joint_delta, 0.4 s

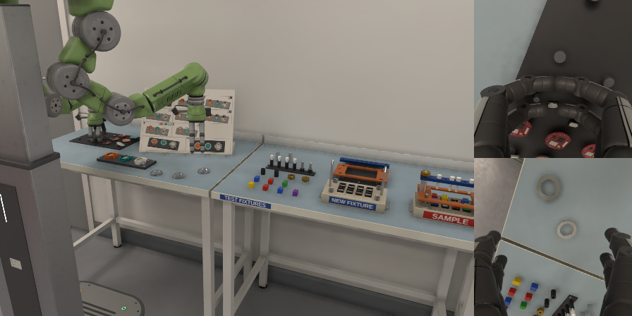R joints 30 -36 77 71 122 145 64, 372 -367 135, 0 0 -100, 89 46 0, 126, tips 18 -74 147, 18 74 147, -18 74 147, -18 -74 147. L joints 8 10 21 66 139 120 -23, 530 257 4, 0 0 -100, 90 44 -1, 0, tips 18 7 130, 18 -5 130, -18 -13 130, -18 13 130. Torso joints 761. Base. Camera -878 -1041 612, 87 35 -36, 38 -92 1

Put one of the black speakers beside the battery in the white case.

R501499501501500500499500 L456431589565414636434500t500498498i500503498m500504498r500497499 B500500500
